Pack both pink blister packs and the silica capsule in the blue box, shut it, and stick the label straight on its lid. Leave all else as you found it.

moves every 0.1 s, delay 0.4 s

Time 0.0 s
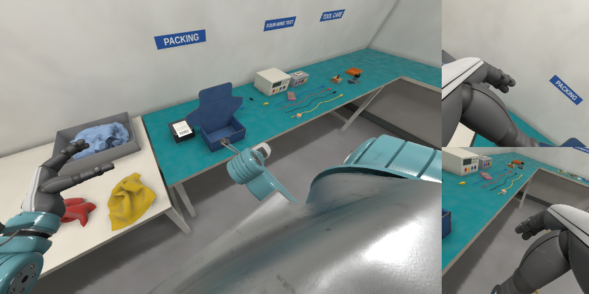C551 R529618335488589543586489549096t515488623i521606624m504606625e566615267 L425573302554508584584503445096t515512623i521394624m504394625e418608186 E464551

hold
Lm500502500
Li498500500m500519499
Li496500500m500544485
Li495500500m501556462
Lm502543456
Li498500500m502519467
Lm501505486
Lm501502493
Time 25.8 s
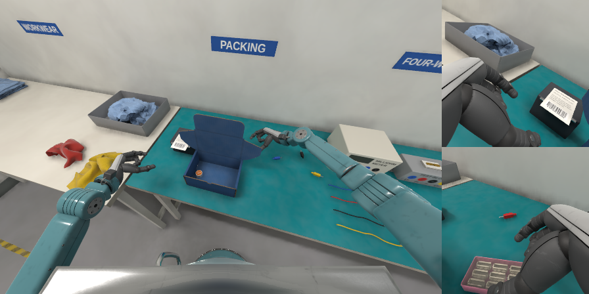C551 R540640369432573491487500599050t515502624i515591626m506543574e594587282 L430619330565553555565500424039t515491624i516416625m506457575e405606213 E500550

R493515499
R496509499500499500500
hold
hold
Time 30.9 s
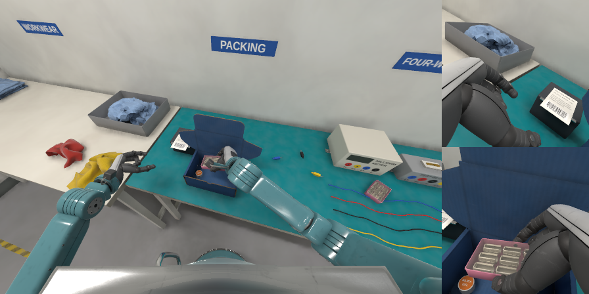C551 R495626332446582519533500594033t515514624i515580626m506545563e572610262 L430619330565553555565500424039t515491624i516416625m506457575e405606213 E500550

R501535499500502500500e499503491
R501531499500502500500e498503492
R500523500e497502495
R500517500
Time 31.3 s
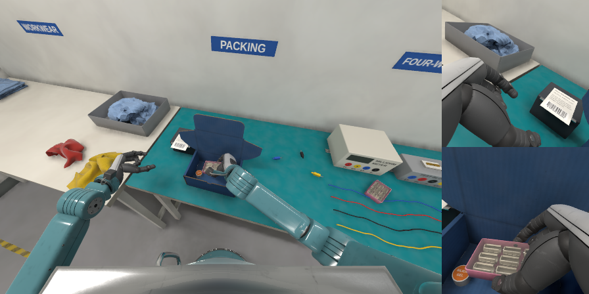C551 R495637332447582521536500593033t515514624i515580626m506545563e571612258 L430619330565553555565500424039t515491624i516416625m506457575e405606213 E500550

R500510500
R500506500
R500503500
hold
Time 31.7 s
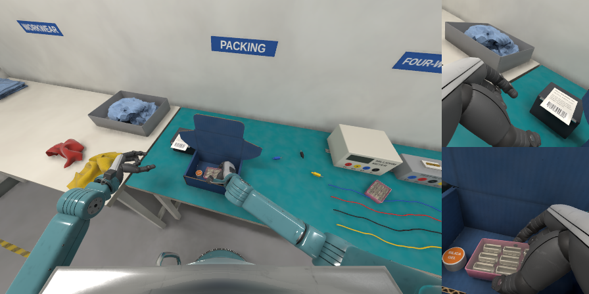C551 R495649332447582522538500593033t515514624i515580626m506545563e570613255 L430619330565553555565500424039t515491624i516416625m506457575e405606213 E500550

hold
Rt501509499i501492499
R500501500t500503500i500497500
R500500500t500499500i500501500
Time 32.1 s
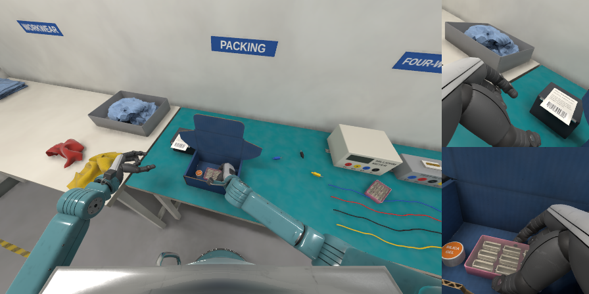C551 R495652332447582522538500593033t515514625i515580626m506545563e570613254 L430619330565553555565500424039t515491624i516416625m506457575e405606213 E500550

R500497500t500498500i500501500
R500492500t500498500i500502500
R500485501t500498500i500502500
R500475501500499500500t500494500i500505500m500500502
R501465500500498500500t500491500i500508500m500499506e507496510
R504460499e507495511
R508460498499501500500m500500506e505496509
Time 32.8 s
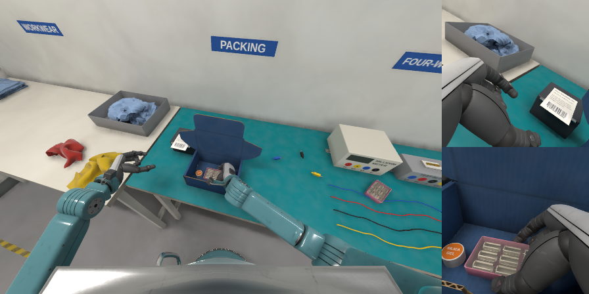C551 R495651332447582522538500593036t516512625i515582626m506545563e570613254 L430619330565553555565500424039t515491624i516416625m506457575e405606213 E500550

R519469495498508500500m500500506e505499500
R530480491497514500500e507502491
R543492487496520500500m500500503e510504482
R551501485496524500500e512505475
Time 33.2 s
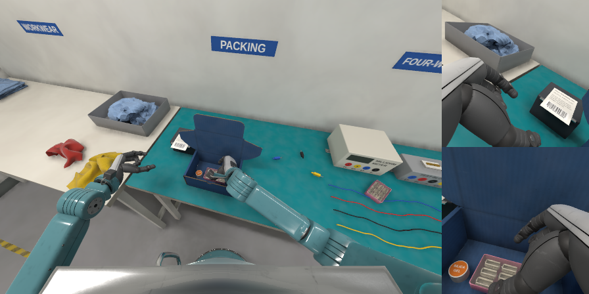C551 R496637332447582521536500593047t515504625i515590626m506544568e572612257 L430619330565553555565500424039t515491624i516416625m506457575e405606213 E500550

R556505483497526500500m500500501e514505472
R558505482497526499500e514503472
R559505482497525499500e515501472
R559504483498525499500e516498473
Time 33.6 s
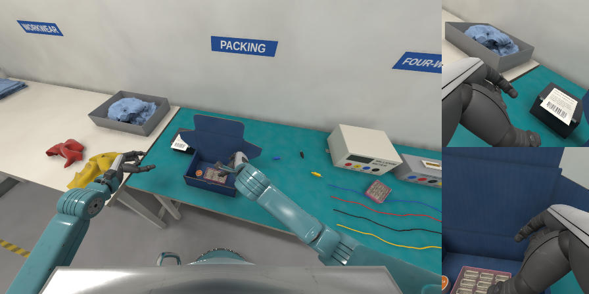C551 R508627329451583527552504585050t516502625i515591626m506544573e575612254 L430619330565553555565500424039t515491624i516416625m506457575e405606213 E500550

R559505484499525499500e516497475
R560505486499524499500e516496477
R560505487500523499500e516495478
R560505488500523499500e515494480
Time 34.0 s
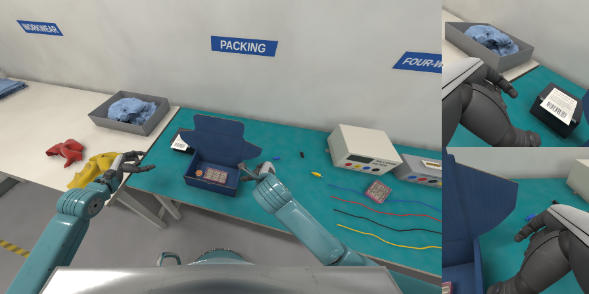C551 R529629323461584538577507564050t516502625i515591626m506544574e582613243 L430619330565553555565500424039t515491624i516416625m506457575e405606213 E500550

R560505489500523498500e514493483
R560505491501522498500e513493485
R560505492502522498500e511494488
R560505494502522497500e509495491
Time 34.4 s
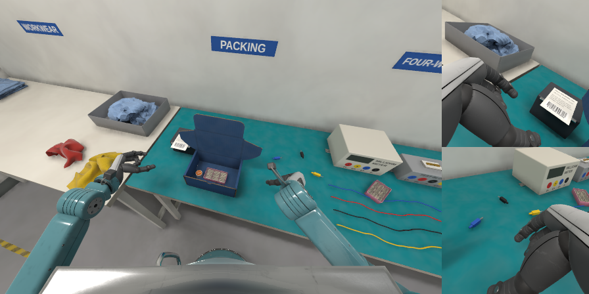C551 R558631316479585548595507530050t516502625i515591626m506544574e589611232 L430619330565553555565500424039t515491624i516416625m506457575e405606213 E500550

R560505496502522497500e506496496
R560506497502522497500e505497499
R559506498502521497500e505498503
R559505498503521497500e505498507
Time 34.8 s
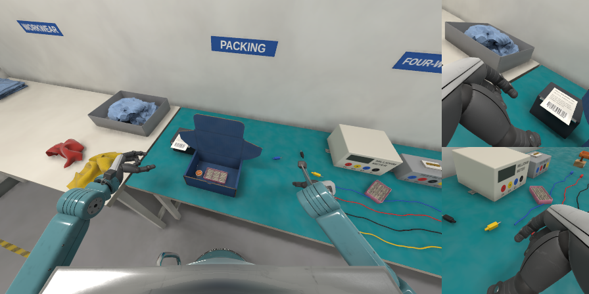C551 R585633313497584554600505498050t516502625i515591626m506544574e595608225 L430619330565553555565500424039t515491624i516416625m506457575e405606213 E500550

R560504499503522497500e504499511
R560505499503522496500e503499516
R559505500504522496500e503499521
R558505501504522495500e504498525
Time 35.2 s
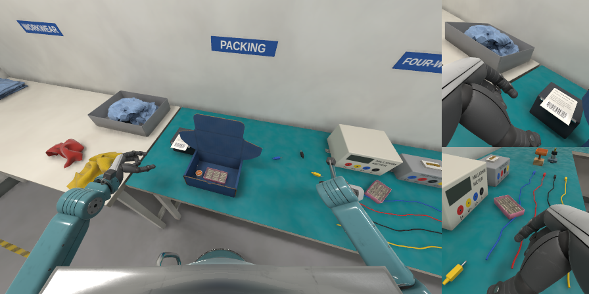C551 R611635311517582554594502467050t516502625i515591626m506544574e598607225 L430619330565553555565500424039t515491624i516416625m506457575e405606213 E500550

R554504501503521495500e504497528
R547504501503518496500e504495527
R535503502503513497500
R523501501502509497500
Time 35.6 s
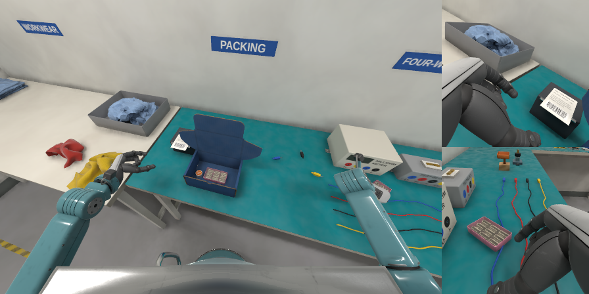C551 R637637311538579549579501439050t516502625i515591626m506544574e599606231 L430619330565553555565500424039t515491624i516416625m506457575e405606213 E500550

R511500501
hold
hold
hold
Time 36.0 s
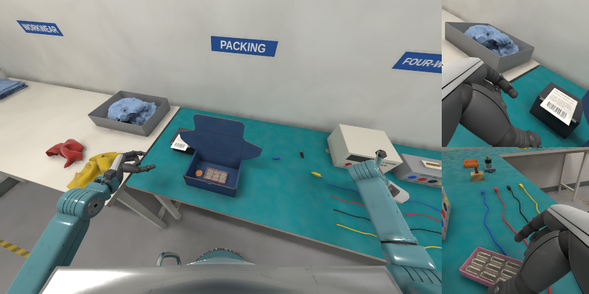C551 R658639311554574541560500420050t516502625i515591626m506544574e601605242 L430619330565553555565500424039t515491624i516416625m506457575e405606213 E500550

R501504501
R503509502
R506516504
R508520506
R508523506
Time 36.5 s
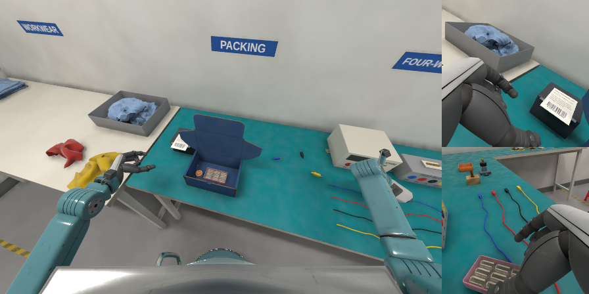C551 R661639311556573539557500418050t516502625i515591626m506544574e601604244 L430619330565553555565500424039t515491624i516416625m506457575e405606213 E500550

R508522506
R506518505
R504511503
R502506501
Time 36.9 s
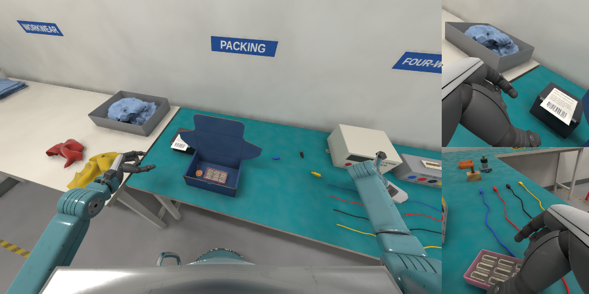C551 R664645313556573539557500418050t516502625i515591626m506544574e600604247 L430619330565553555565500424039t515491624i516416625m506457575e405606213 E500550

hold
R500500500
hold
hold
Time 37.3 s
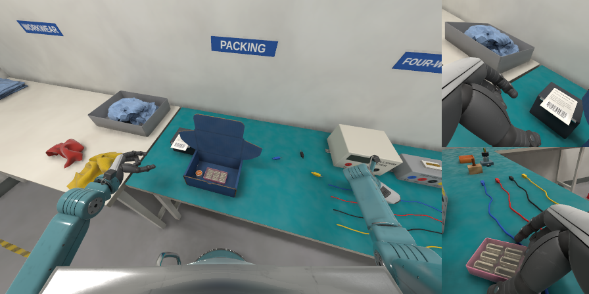C551 R666652315556573539557500418050t516502625i515591626m506544574e599604251 L430619330565553555565500424039t515491624i516416625m506457575e405606213 E500550

Rt500505500i500495500 Lt500493500i500506500
Rt500510500i500490500 Lt500488500i500511500
Rt500511500i500489500 Lt500487500i500512500
Rt500511500i500490500 Lt500489500i500512500
Rt500502500i500498500 Lt500491500i500505500
Rt500505499i500494499m500500498 Lt500497500i500505500
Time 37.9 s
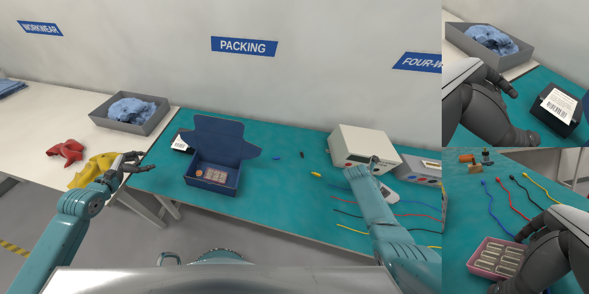C551 R666653315556573539557500418046t516504625i515588626m506544574e599604252 L430619330565553555565500424035t515488625i516419625m506457575e405606213 E500550

Rt500509499i501490499m500500497 Lt500497500i500504500
Ri501491499m500500497 Lt500499499i500503499m500500499
Rt501512499i501489499m500500497 Lt500493498i500507498m500500498
Rm500500497 Lt500499500i500501500m500499500
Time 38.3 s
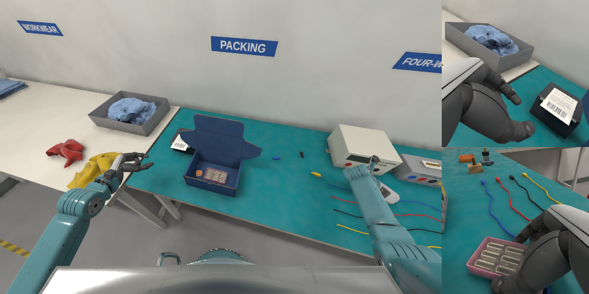C551 R666653315556573539557500418034t516512625i515580626m506544574e599604252 L430619330565553555565500424017t515476625i516431625m506457575e405606213 E500550

R500497500m500500497 L501499500498500500500t500496500i500504500m500500499
R500492500m500500497 L502497500495499499500t500494499i500506499m500500497
R498485500500499501500 L503494499491497496500t500501500i500498500m500500501
R495478499499497501500m500500497 L504491498486495494500i499496501
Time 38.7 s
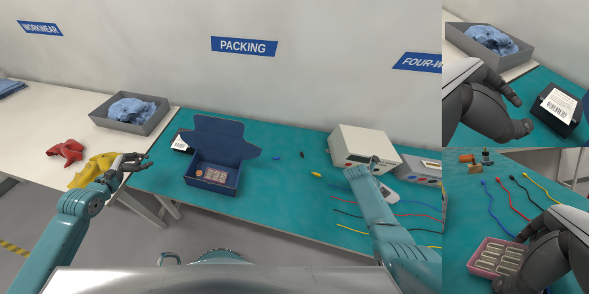C551 R666653315556573539557500418033t515513624i515579625m506544571e599604252 L430619330565553555565500424011t516472624i516435625m506457574e405606213 E500550

R487473497498493502500e509500479 L505489499480494492500m500500502
R475473495497488503500m500500497e509500470 L506487499477493491500m500500501
R463475494496482505500e507501464 L506486499476492490500
R452478492495477506500e505500461 L507486498475492490500
